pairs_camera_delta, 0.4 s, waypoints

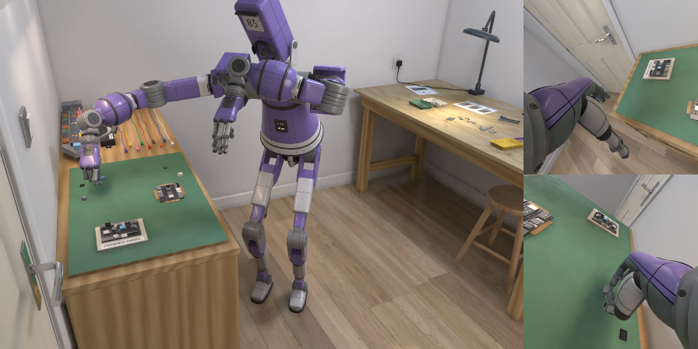R -576 31 1533, 0 89 45, 16 45 -88, 4, tips 18 33 107, 18 59 108, 7 44 63, -10 42 56. L -113 -100 1328, 0 89 46, 31 -43 84, 96, tips 15 12 123, 21 -106 124, 4 -106 125, -13 -107 122. Base. Camera 766, 0 -89 -46

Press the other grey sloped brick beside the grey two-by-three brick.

R: position x=+72 y=+11 z=-19 rotation rx=+0.8 ry=+21.9 rz=+10.3 grip=-4 thumb thumb_x=+0 thumb_y=+5 thumb_z=-3 index index_x=+1 index_y=-6 index_z=-3 middle middle_x=+0 middle_y=+0 middle_z=+0 ring ring_x=+0 ring_y=+0 ring_z=+0 | base forward=+0 left=+0 turn_left=+0.0
